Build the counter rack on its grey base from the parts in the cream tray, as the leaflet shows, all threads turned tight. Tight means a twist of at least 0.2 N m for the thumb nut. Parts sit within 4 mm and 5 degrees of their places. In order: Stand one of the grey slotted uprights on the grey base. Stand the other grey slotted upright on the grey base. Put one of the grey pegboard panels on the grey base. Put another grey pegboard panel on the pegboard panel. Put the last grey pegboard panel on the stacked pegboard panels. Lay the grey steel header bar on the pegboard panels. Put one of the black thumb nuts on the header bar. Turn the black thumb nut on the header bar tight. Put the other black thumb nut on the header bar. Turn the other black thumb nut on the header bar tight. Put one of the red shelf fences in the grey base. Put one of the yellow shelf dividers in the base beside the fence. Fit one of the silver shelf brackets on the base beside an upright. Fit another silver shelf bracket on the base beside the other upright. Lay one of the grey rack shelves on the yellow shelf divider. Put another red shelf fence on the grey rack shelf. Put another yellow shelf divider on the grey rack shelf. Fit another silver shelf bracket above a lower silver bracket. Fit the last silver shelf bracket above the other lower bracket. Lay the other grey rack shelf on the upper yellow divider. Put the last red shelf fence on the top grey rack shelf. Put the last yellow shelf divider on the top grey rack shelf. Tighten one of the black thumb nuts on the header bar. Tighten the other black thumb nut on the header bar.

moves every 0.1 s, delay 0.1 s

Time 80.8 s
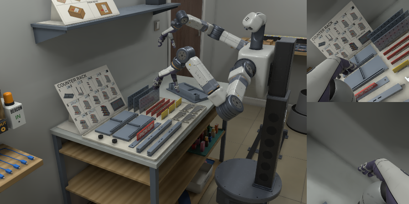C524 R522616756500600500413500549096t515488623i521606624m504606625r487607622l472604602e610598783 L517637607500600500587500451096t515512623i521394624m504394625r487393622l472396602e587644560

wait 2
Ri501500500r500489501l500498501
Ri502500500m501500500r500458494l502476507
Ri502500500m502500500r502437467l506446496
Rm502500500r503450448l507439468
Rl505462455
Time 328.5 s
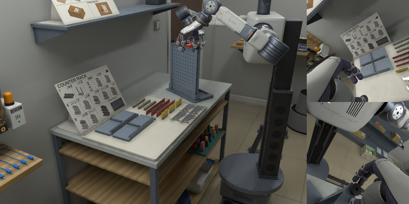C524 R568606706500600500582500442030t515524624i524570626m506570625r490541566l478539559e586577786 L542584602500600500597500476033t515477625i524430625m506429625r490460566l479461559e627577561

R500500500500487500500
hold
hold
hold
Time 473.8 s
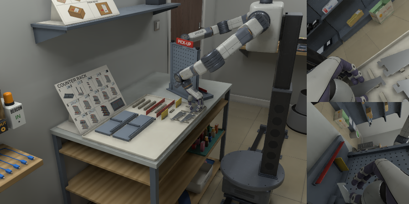C524 R554657776458582463551488415013t515532625i523561626m506561625r490540566l478539560e634597827 L562694664500600500413500550027t515477624i524438626m506434625r490460566l479461560e576605620

Li500506500
Li500504500
Lt501491499i499503499m500504499r500500499l500500499
Lt502484497i498506497m500507498r500500497l500500498
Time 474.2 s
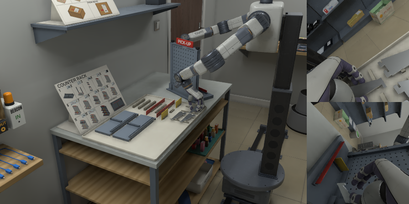C524 R554657776457582463551488415013t515532625i523561626m506561625r490540566l478539560e634597827 L563694664500600500413500550026t514478625i524441626m506434625r490460566l479461560e576605620

Lt502480495i498508496m500508497l501500497
Lt502482495i498510496r500500497
Lt502482495i498511496m499508497r500500497l501499497
Lr500500497
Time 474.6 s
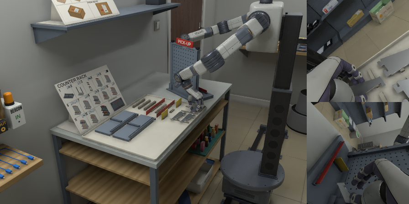C524 R554657776458582463551488415013t515532625i523561626m506561625r490540566l478539560e634597827 L562694664500600500413500550022t515474624i524440625m507435625r490460563l479461557e576605621

Lr500500497l500500498
Li498511497r500500497l500500498
hold
Lr500499498l500499498
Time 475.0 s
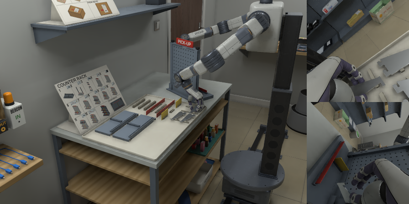C524 R554657776458582463551488415013t515532625i523561626m506561625r490540566l478539560e634597827 L562694664500600500413500550022t515475624i524441626m506436625r490460559l479460553e576605620

L500500500
L500496500
L500490500r499499498l500499499
L500485501t501487497i499508497m500505498
L500486501l500499499
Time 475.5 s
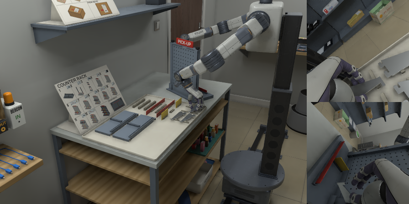C524 R554657775458582463551488415013t515532625i523561626m506561625r490540566l478539560e634597827 L562691664500600500413500550022t515475624i524441626m506436625r490458556l478459551e576603619

L500490501r500499499
L500495500
hold
hold
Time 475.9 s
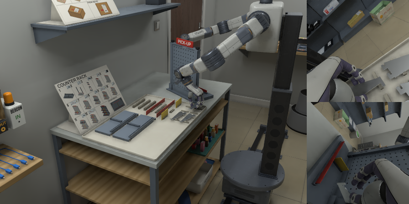C524 R554657776458582463551488415013t515532625i523561626m506561625r490540566l478539560e634597827 L562688665500600500413500550022t515475624i524441626m506436625r490458556l478458551e576602618

hold
hold
Ll501501502
hold
hold
Ll501501501
hold
Ll501501501
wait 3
R500498500500500499500t500498500i500502500m500502500 L499496502500499500500
R500494499501499498500 L499491504501497500500
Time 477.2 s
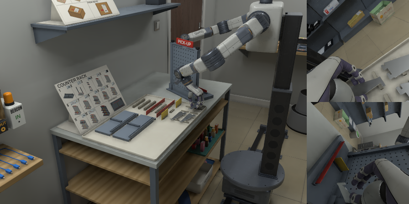C524 R554657776458582463551488415013t515532625i523561626m506561625r490540566l478539560e634597827 L562688665500600500413500550022t515475624i524441626m506436625r490457556l479460553e576602618

R501487498504498497500t500499500 L497482509503493500500e498490496
R501481497506497497500 L496473513504490500500
R503474497507496496500 L493462518505486500500
R504469497509495495500 L492456520505483500500
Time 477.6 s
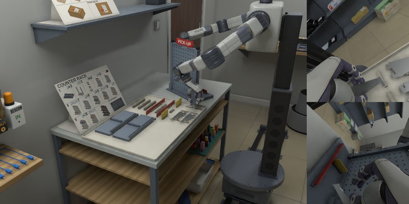C524 R554652775462586466553490416017t515531625i523563626m506563625r490540566l478539560e632592828 L561680669500600504409498541022t515475624i524441626m506436625r490457556l479460553e575598616

R505466497510495495500 L489453520505481499500
R506465497510495495500 L487452519504481498500
R508465498510494496500e493471502 L486453518503480498500
R508466498510494498500 L485454518503480498500
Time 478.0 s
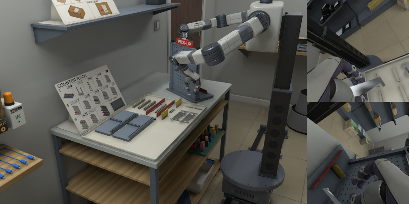C524 R556641774469591474558497418017t515531625i523563626m506563625r490540566l478539560e630585828 L557664676499600509402497519022t515475624i524441626m506436625r490457556l479460553e574594614

R509467499510494499500 L484457517502480497500e494486501
R509468499510495500500 L484458516502480496500
R509468499510495501500 L484459516501480496500
R509470499509495502500 L484461516500480496500
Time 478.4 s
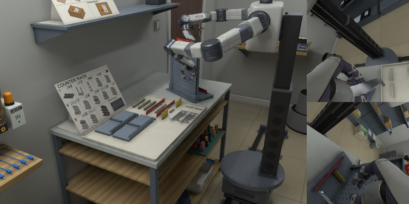C524 R560627774472595485564507423017t515531625i523563626m506563625r490540566l478539560e628574829 L551646683500599512400501492022t515475624i524441626m506436625r490457556l479460553e572589614

R510470498509495502500 L484462517499481496500
R510471498510495503500e501475501 L485464517498481496500e495495506
R509472498510496504500e501475501 L486466517498481496500e492490508
R509473497510496504500e502476500 L486467517497480495500e492488508
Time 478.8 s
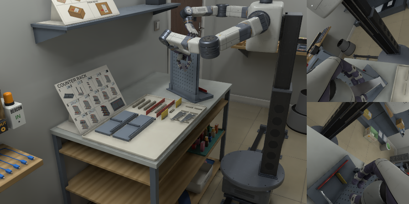C524 R563616774470595495569518430017t515531625i523563626m506563625r490540566l478539560e629565830 L545631689502599511406506466022t515475624i524441626m506436625r490457556l479460553e570586617

R509475496509497505500 L487468519497480495500
R509476495509497506500 L488470520497480495500
R507477495509497506500 L490471520496481496500
R507477494510497506500 L491472521495481496500
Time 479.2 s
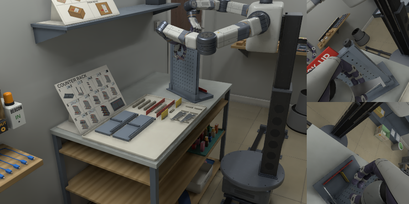C524 R567604773462592507570534437017t515531625i523563626m506563625r490540566l478539560e630555830 L540617697507599507422510438022t515475624i524441626m506436625r490457556l479460553e566581622

R506478493510497507500 L493474522495481496500
R506480492509498507500 L494475523495481496500
R505481490509498508500e500478494 L496476525494481496500
R504482490509498508500 L497477526493482496500
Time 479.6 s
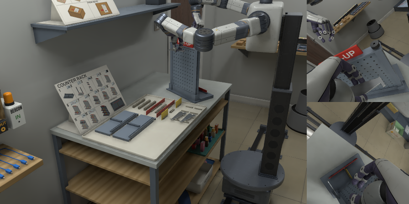C524 R569596771454587517568547444017t515531625i523563626m506563625r490540566l478539560e630550829 L537608705511599503438509422022t515475624i524441626m506436625r490457556l479460553e564578625

R503482489510499508500 L499478528493482496500
R503484489510499508500 L500479529493481497500e493485515
R502485487509499509500 L502481530493481497500e493484516
R501486486509499509500 L504481531493481497500e493482517
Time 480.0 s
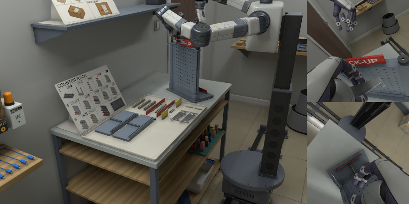C524 R570588766443577528563563454017t515531625i523563626m506563625r490540566l478539560e628539824 L537598717517599496464503407022t515475624i524441626m506436625r490457556l479460553e560571633

R500487485509500510500 L506483532492482497500
R499488485510500510500 L507482534492482498500
R498488484510501510500 L508484536492481498500
R498489482509501510500 L510485537491481498500
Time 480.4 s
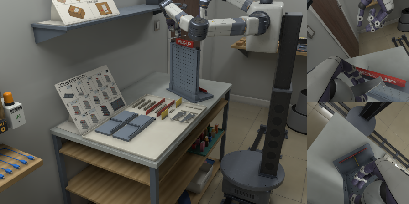C524 R569583762435567536555574461017t515531625i523563626m506563625r490540566l478539560e627535820 L539592728521597491484494401022t515475624i524441626m506436625r490457556l479460553e558566640

R497490481509501510500 L512486538491482499500
R496492481509501510500 L513486538491483499500
R495493482509501509500 L514488537492484500500
R495494483508501509500 L513490535492485500500e501479530
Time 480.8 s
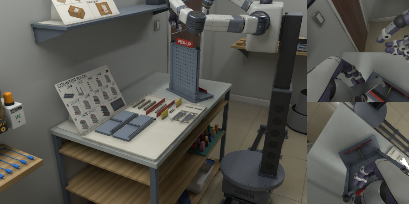C524 R568579755427552545543586471017t515531625i523563626m506563625r490540566l478539560e623528811 L544586743526595485509482402022t515475624i524441626m506436625r490457556l479460553e556559652

R496495486506501507500 L512492529494487500500
R497497488505501506500 L510493523495490500500
R498499492503500504500 L507496515497494500500
R498499495502500502500 L503498509498496500500
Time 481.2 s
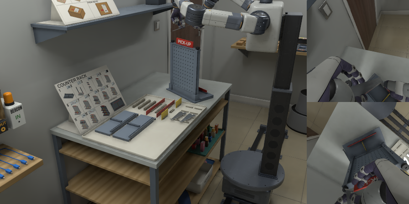C524 R566576749423540550534592479017t515531625i523563626m506563625r490540566l478539560e619524802 L549582754530594481526473407022t515475624i524441626m506436625r490457556l479460553e556552663

R499499498501500501500 L501499504
hold
hold
hold
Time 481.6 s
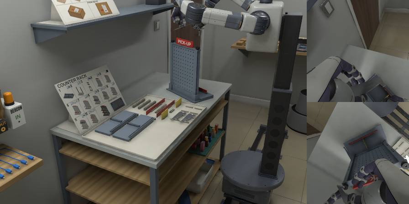C524 R566576748422537551532593481017t515531625i523563626m506563625r490540566l478539560e619523800 L549582757530593481529472409022t515475624i524441626m506436625r490457556l479460553e557551666

R498501502 L500500500
R495503504
R489505508500500499500
R485507510e500504504
R483508512
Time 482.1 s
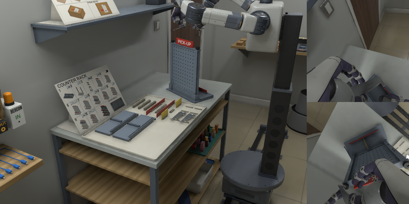C524 R564577749422537551532593481017t515531625i523563626m506563625r490540566l478539560e618525801 L549582757530593481529472409022t515475624i524441626m506436625r490457556l479460553e557551666

R483508511
R485507510
R487507509
R490505506
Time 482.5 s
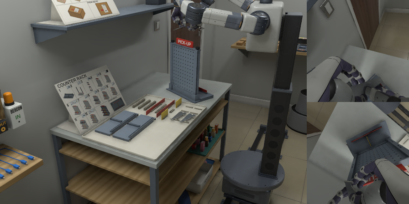C524 R557580754423538551532593481017t515531625i523563626m506563625r490540566l478539560e618527803 L549582757530593481529472409022t515475624i524441626m506436625r490457556l479460553e557551666

R494503504
R497501501
hold
R500500500
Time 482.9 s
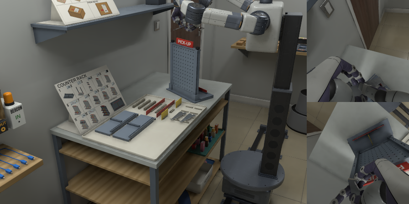C524 R554581756423538551532593481017t515531625i523563626m506563625r490540566l478539560e618528803 L549582757530593481529472409022t515475624i524441626m506436625r490457556l479460553e557551666

hold
hold
Rt500506500i500494500m500495500
hold
Rt500506500i500493499m500495500
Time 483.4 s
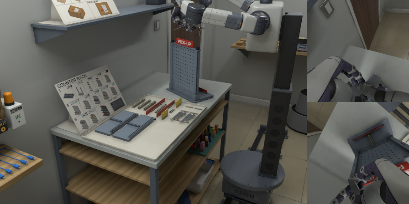C524 R554581756423538551532593481011t515534625i523560626m506561625r490540566l478539560e618528803 L549582757530593481529472409022t515475624i524441626m506436625r490457556l479460553e557551666

Rt500505500i500493499m500495500
Rt500505500i500494500m500495500
Rt500505500i500496500m500495500
Rt500503499i500498499m500499500
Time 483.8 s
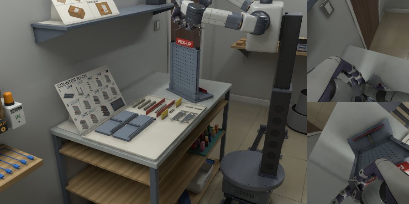C524 R554581756423538551532593481001t515539625i524554626m506555626r490540566l478539560e618528803 L549582757530593481529472409022t515475624i524441626m506436625r490457556l479460553e557551666

Rt502515494i498493496m499495496r500500499l501501499
Rt503527487i496487494m499489493r500500497l501501497
Rt505535482i495482492m499484491
Rt505533482i496482491r500500497l501500497
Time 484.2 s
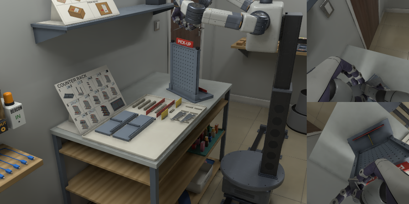C524 R554581756423538551532593481000t515542624i523554626m506554625r490540564l479539558e618528803 L549582757530593481529472409022t515475624i524441626m506436625r490457556l479460553e557551666

Rt505532483r500500497l500500498 Lt501490498i499506498m500504499l500501501
Rt505533482i493484492r500500497l500500498 Lt500497499i500502499m500501499
Rr500500497l500500498 L500499500t500501500i500499500m500499500l500499500
L500497501t500503500i500497500m500497500l500499499
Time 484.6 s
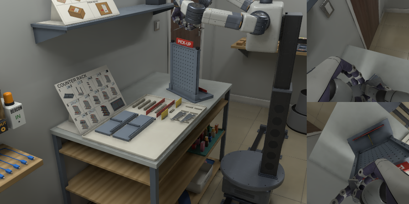C524 R554581756423538551532593481000t515541624i528551625m503553625r490540561l479540555e618529803 L549582757530593481529472409024t514476624i524441625m506435625r490457556l478461554e557551666

Rt505534482r500501497l500501498 L499494501t500504500i500495500m500495500
L496488503t501507500i500486500m500492500r500501504l501501502
L494482504t501503500i500488500l501501504
Ri491484492m502485491r499501498l500501498 L493477505t501500500r500502507l501500503
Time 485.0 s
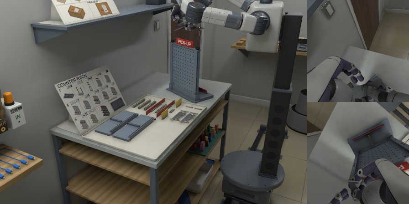C524 R554581755423538551532593481000t514540624i528550624m503553625r490541558l478540552e618528803 L548578758530593481529472409038t515482624i524431626m506428625r490458558l478461554e557550667

L493478504t500498500r500501504l500500502
L495485503r500500504l500500502
Rt506534482m498486492r500502499 Lr500500502
Lr500500502l501500502
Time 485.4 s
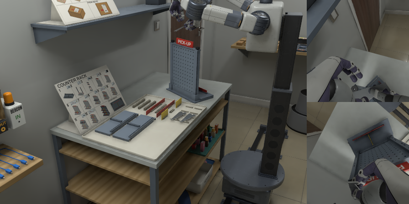C524 R554581756423538551532593481000t513541624i525550625m509554625r490542556l478541551e618528803 L546571759530593481529472409040t515481624i524426625m506426625r490459563l478461558e558546671

Lr500500502
Lr500500502
Rt508534482 Ll500500501
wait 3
Rt508534482l502498503
hold
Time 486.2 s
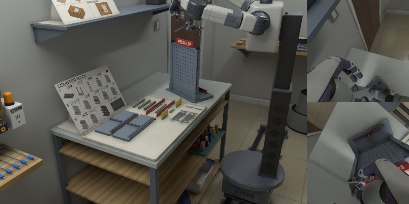C524 R554581756423538551532593481000t514541624i525550625m508555625r490543556l478541551e618528803 L546571759530593481529472409040t515481624i524426625m506426625r490459566l479461560e558546671

Rl501498503
Rl501498502
L499500500
hold
hold
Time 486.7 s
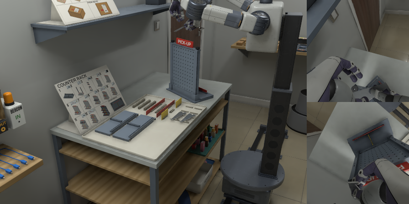C524 R554581756423538551532593481000t514541624i525551625m508555625r490543556l480538554e618528803 L546571759530593481529472409040t515481624i524426625m506426625r490459566l479461560e558546671

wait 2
R504499498498500499500
R508499496497500499500
R516499493494500498500
R524500490490499496500 L501500500
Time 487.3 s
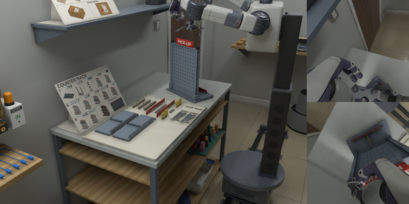C524 R555581755423539550533592479000t514541624i525551625m508555625r490543556l480538554e618529804 L546571759530593481529472409040t515481624i524426625m506426625r490459566l479461560e558546671

R533504487486499494500e509504517
R537508485483499494500e510507520
R537515485482499493500
R535521486481499492500
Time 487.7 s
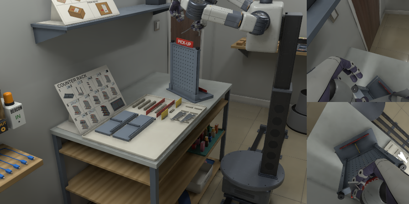C524 R567583750425552541539585464000t514541624i525551625m508555625r490543556l480538554e621530810 L546571759530593481529472409040t515481624i524426625m506426625r490459566l479461560e558546671

R531529488481500492500
R527533489481500492500
R524539490481499492500
R521543490481499492500e508540523
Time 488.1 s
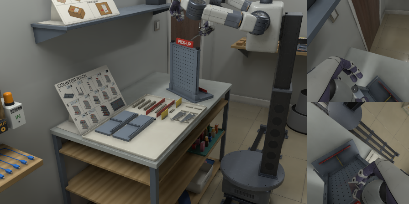C524 R580594744431568526547569445000t514541624i525551625m508555625r490543556l480538554e623540819 L546571759530593481529472409040t515481624i524426625m506426625r490459566l479461560e558546671

R518546491481500492500e510543522
R516549491481500492500e512546520
R513552491481500492500e514552519
R510554491481500492500e516552516
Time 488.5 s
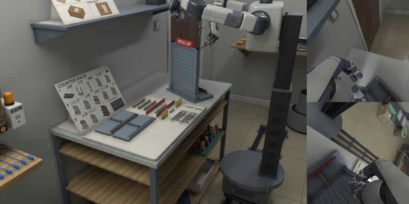C524 R588612739439579506554547430000t514541624i525551625m508555625r490543556l480538554e627557828 L546571759530593481529472409040t515481624i524426625m506426625r490459566l479461560e558546671

R506555491481500493500e517552512 Le500497501
R504556490481500493500e518552508
R503555489481500493500e518551503
R501555489482501492500
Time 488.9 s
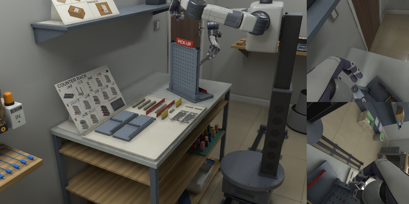C524 R591634734447584485557522421000t514541624i525551625m508555625r490543556l480538554e633577832 L546571759530593481529472409040t515481624i524426625m506426625r490459566l479461560e558546671

R499551489483501493500
R497546489484501494500
R496538488487500495500
R494530489490500496500
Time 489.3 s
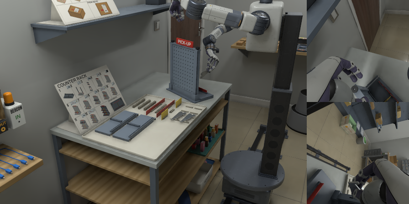C524 R591654729456583466557497418000t514541624i525551625m508555625r490543556l480538554e640597831 L546571759530593481529472409040t515481624i524426625m506426625r490459566l479461560e558546671

R492520489493500498500
R491512490496500499500
R492506492e493505492
R495502494e493500495
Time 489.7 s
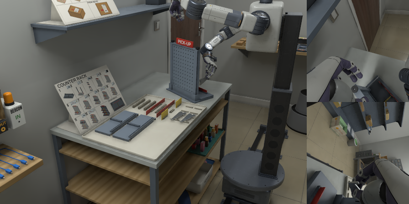C524 R589664725459580457557486419000t514541624i525551625m508555625r490543556l480538554e641607826 L546571759530593481529472409040t515481624i524426625m506426625r490459566l479461560e558546671

R497501497e496499498
Re498499500 L500500500
hold
hold
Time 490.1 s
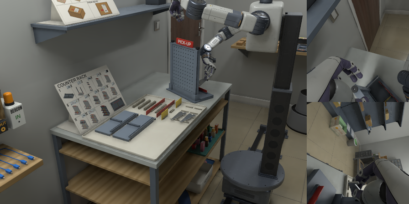C524 R587664723459580457557486419000t514541624i525551625m508555625r490543556l480538554e638607824 L546571759530593481529472409040t515481624i524426625m506426625r490459566l479461560e558546671

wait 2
R500500500499501500500
R500500500498501500500
R499499499
R497499499
